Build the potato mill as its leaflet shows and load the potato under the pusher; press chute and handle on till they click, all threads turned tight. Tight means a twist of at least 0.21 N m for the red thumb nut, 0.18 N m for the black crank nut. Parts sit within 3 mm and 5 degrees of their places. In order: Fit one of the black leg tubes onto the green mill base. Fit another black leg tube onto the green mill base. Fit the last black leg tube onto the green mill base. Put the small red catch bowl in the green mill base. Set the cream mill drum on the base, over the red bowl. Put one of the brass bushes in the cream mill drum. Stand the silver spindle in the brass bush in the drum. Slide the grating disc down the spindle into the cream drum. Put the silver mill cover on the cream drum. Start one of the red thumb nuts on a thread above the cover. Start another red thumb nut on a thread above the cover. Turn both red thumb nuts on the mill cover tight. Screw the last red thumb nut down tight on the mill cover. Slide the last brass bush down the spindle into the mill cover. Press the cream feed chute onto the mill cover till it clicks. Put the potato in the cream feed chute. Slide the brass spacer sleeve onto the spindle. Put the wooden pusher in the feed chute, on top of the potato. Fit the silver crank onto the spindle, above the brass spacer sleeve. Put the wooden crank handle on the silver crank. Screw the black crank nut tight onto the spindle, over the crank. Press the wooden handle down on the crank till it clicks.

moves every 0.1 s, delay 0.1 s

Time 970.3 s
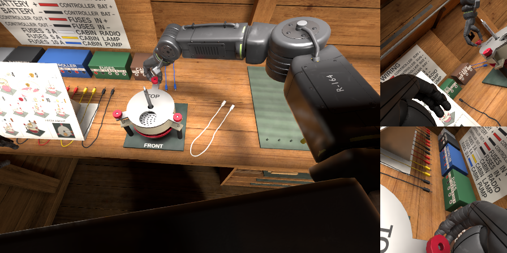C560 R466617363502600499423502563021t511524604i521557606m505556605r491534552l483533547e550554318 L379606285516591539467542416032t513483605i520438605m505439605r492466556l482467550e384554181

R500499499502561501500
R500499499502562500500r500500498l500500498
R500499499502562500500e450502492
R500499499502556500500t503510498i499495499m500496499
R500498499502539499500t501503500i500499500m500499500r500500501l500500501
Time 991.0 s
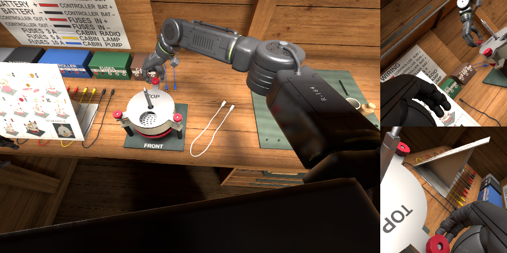C560 R466618363502600500400502493027t512520605i520560605m506559605r492534554l482533549e542565317 L379607285516591539467542416032t513483605i520438605m505439605r492466556l482467550e384554181

R502499498501515500500t500502500i499499500m500499500
R502499498501540499500t500509498i499497499m500498499r500500499l500500499
R503499498501554500500t501515496i499495499m500496498r500500497l500500498e543478508
R502498498501559502500t502516495i499493498m499493497
R501498497500559503500t502516496i499491498m499491497l500500498
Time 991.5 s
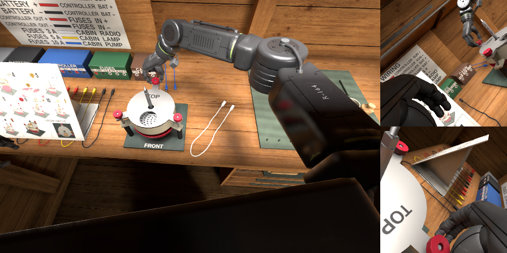C560 R466617363503600500402503520022t512523605i520558606m506557605r492534553l482533549e549559318 L380606285516591539467542416032t513483605i520438605m505439605r492466556l482467550e384554181

R500499497500559502500i499490497r500500498l501500498
R500499498500560502500r500500498
R500498498501562501500r500500498l500500498
R500498499502563501500e465494497
R500498499502563501500t505515495i498492498r500500498l500500498
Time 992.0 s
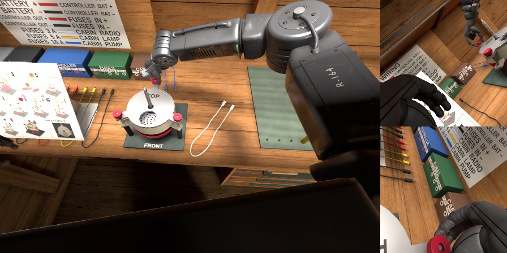C560 R466617363501600499452502588021t510523605i521557605m505556605r492534551l482533546e544548318 L379606285516591539467542416032t513483605i520438605m505439605r492466556l482467550e384554181

R500498499502563500500
R500498499501560500500e454520490 Le499499501
R500498499501543499500t504517495m500494498r500501498l500501499
R501498498501524499500
hold
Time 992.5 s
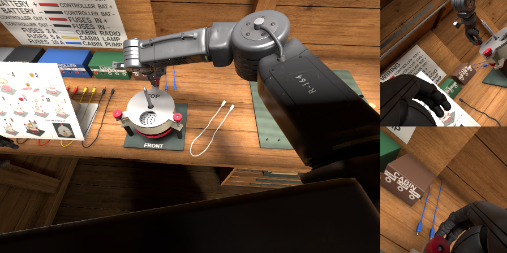C560 R466617363500600500525500597021t511522604i520556605m505555605r492534549l482533544e530553316 L380606285516591539467542416032t513483605i520438605m505439605r492466556l482467550e384553182

R501498499500503500500
R501498499t505517495r499501499l500501499
hold
R501498499500501500500t503509498i499496499m500497499
R501499499500502500500t499500500i500499500m500499500r501499501l500499501
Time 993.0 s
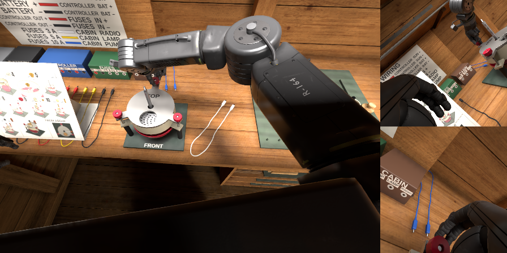C560 R466617363500600500533500595021t511522604i520556605m505555605r491535547l482535543e528553315 L380606285516591539467542416032t513483605i520438605m505439605r492466556l482467550e384553182

R501499499499491500500t500499500i500501500m500501500l500499501e509504502
R501499499499472500500t500499500i500502500m500502500
R501499499499454500500t501498500i500502500m500502500
R502499499500444500500t500498500i500503500m500503500
R502499499500439500500t500498500
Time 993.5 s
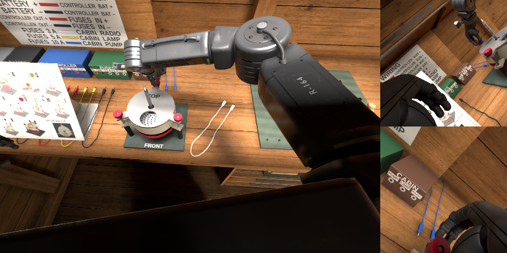C560 R466617363501600500501500600027t511519605i520559605m505558606r492534548l482534544e539554317 L380606285516591539467542416032t513483605i520438605m505439605r492466556l482467550e384553182

R502499498500438501500i500501500e539501504
R502499498500438501500r500500501l500500501
R501498499500438502500t501500500r499500503
R501498500500439502500r499499503l501499504
R501498501500439502500m501500499
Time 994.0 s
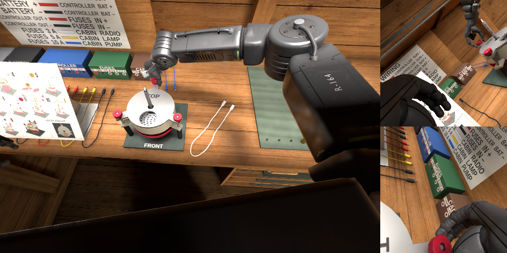C560 R466618362502600499423502564030t511518605i520561605m504561606r492534550l482534545e551556318 L379606285516591539467542416032t513483605i520438605m505439605r492466556l482467550e384553182

R501498501500439502500r500500502
R501499500499438502500t501501500r500500502
R500499498499447503500t501506500i500495500m500495500r500501504l500500503
R500499497499465503500i500499500m500496500
R501499497500493502500t501505500m500495500
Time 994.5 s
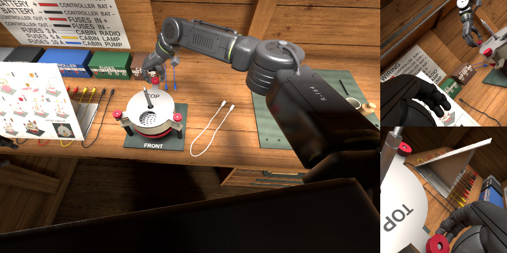C560 R466617363501600500401501486026t512520605i520559606m505558605r492534554l482533549e539565316 L379606285516591539467542416032t513483605i520438605m505439605r492466556l482467550e384553181

R502499498501523500500t500504499i500498499m500500499e525494504
R502499499501545499500t501510497i499494499m500498499r500500499l500500498
R502499498500557500500t502515496i499492499m500494498r500500497
R501499497500561502500t502515496i499491498m500492498l501500498
R501499497501561502500l501500498e508465503
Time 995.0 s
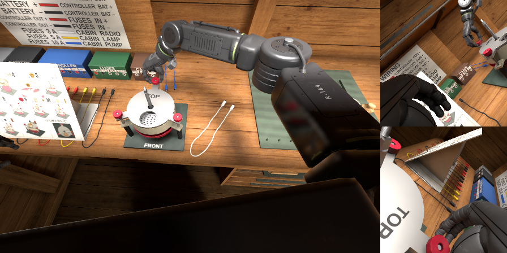C560 R466618363503600500404503529023t512523604i520559606m506558605r492534554l482533549e550559318 L380606285516591539467542416032t513483605i520438605m505439605r492466556l482467550e383554182

R500499497501561502500r500500498
R500499498501561502500t503514496m499492497r500500498l500500498
R501499499502562501500t504514496r500500498l500500498e472489498
R501499499502562501500
R500499499502562500500t505514496i498491498r500500498l500500498
